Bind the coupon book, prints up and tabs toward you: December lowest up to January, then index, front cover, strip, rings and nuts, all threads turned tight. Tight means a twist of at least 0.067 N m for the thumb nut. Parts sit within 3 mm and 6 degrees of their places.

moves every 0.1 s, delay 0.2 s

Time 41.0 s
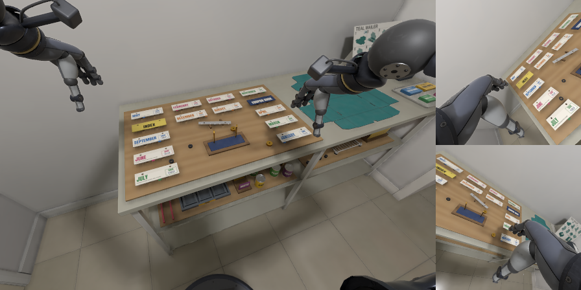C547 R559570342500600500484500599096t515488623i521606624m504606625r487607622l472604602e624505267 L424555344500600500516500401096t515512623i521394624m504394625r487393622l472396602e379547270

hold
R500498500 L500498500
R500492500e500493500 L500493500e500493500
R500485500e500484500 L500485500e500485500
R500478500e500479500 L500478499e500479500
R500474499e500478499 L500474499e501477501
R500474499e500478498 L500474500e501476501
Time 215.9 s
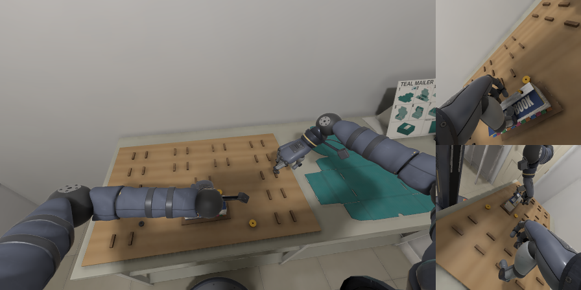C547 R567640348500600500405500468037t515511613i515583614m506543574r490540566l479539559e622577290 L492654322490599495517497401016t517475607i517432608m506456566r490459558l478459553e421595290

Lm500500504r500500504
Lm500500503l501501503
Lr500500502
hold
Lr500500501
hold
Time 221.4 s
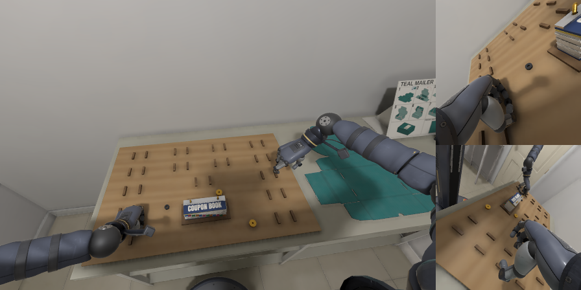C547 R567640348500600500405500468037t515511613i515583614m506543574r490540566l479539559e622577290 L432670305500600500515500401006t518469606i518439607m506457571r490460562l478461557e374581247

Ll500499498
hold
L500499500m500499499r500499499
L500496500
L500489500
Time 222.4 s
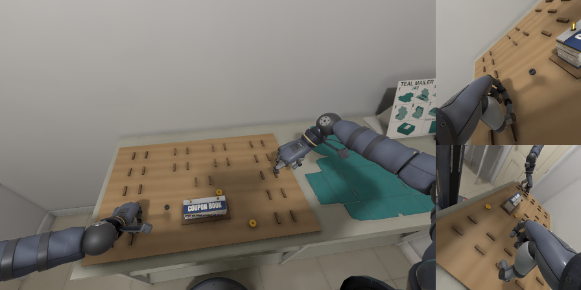C547 R567640348500600500405500468037t515511613i515583614m506543574r490540566l479539559e622577290 L432659305500600500515500401006t518469607i518440608m506456566r490458559l479459553e372576245

L524463509
L538476513
L547490517
L550500518e533522551
L550505517e539522549
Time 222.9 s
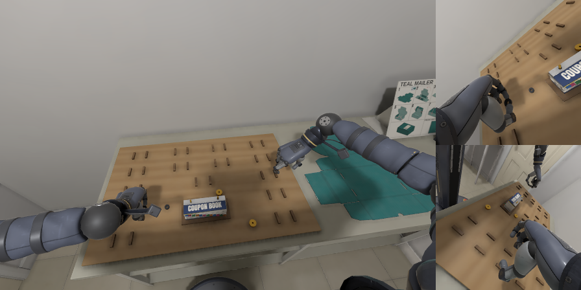C547 R567640348500600500405500468037t515511613i515583614m506543574r490540566l479539559e622577291 L447643311500600500515500401006t518469607i518440608m506456566r490458559l479459553e376576258

L548505516e539520542
L543505514e537518533
L536504512500500500500e532513526
L526503509
L517502506
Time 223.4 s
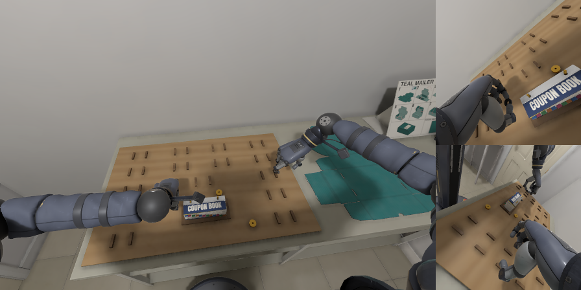C547 R567640348500600500405500468037t515511613i515583614m506543574r490540566l479539559e622577290 L469645319500600500515500401006t518469607i518440608m506456566r490458559l479459553e392585276

L509501503
hold
hold
hold
hold
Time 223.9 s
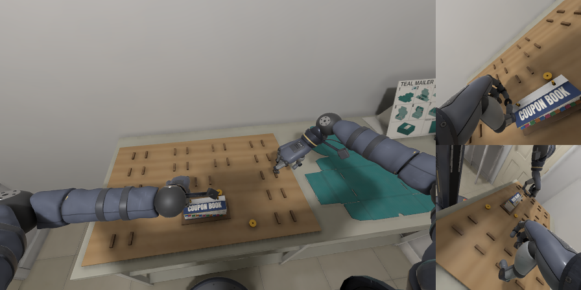C547 R567640348500600500405500468037t515511613i515583614m506543574r490540566l479539559e622577290 L475646322500600500515500401006t518469607i518440608m506456566r490458559l479459553e400588282

L506502497
L510505496
L509508497
L504509499
L500508500
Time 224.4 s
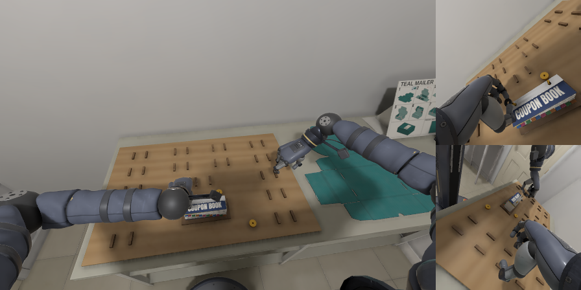C547 R567640348500600500405500468037t515511613i515583614m506543574r490540566l479539559e622577290 L478648320500600500515500401006t518469607i518440608m506456566r490458559l479459553e402590282

L499505501
L499503500
L500503500
L500504500
L500505500
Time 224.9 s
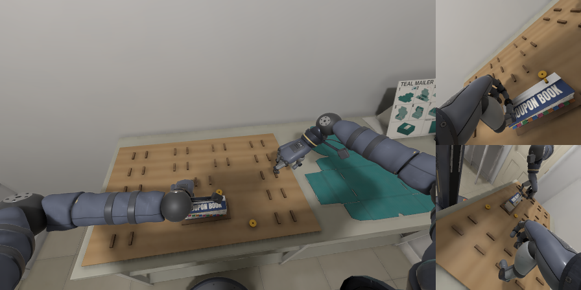C547 R567640348500600500405500468037t515511613i515583614m506543574r490540566l479539559e622577290 L478651321500600500515500401006t518469607i518440608m506456566r490458559l479459553e403591282

L500505500
L500505500
hold
L500501499
hold
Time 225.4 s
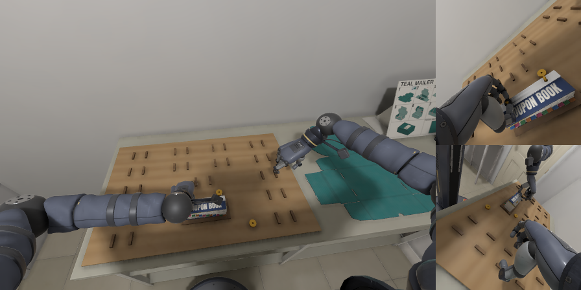C547 R567640348500600500405500468037t515511613i515583614m506543574r490540566l479539559e622577290 L478653321500600500515500401006t518469607i518440608m506456566r490458559l479459553e403592281

hold
Lt501498499i501503499
Lt500499500i500501500
L500500500t500501500i500499500
Lt500503500i500498500
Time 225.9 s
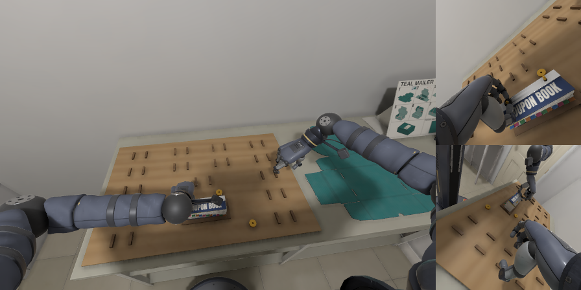C547 R567640348500600500405500468037t515511613i515583614m506543574r490540566l479539559e622577290 L478653321500600500515500401006t518469607i518439608m506456566r490458559l479459553e403592281

Lt500504500i500496499
Lt499505500i499495499
Lt499505500i499493500m500501503r500500502l500501502
Lm500501505l500502503
Lm500500506
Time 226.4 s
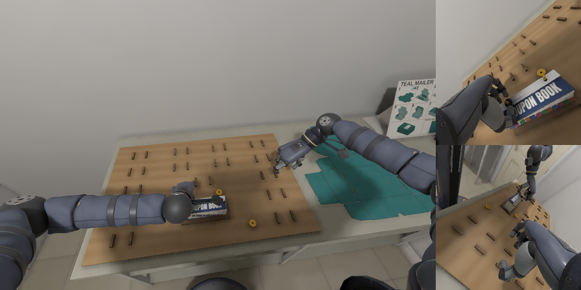C547 R567640348500600500405500468037t515511613i515583614m506543574r490540566l479539559e622577290 L478653321500600500515500401015t517474607i517433607m506456567r490458560l479459554e403592281

Lr500500502l501501503
Lm500500503l500500502
Lr500500502
Lr499500502l500500502
hold
Lr500500502
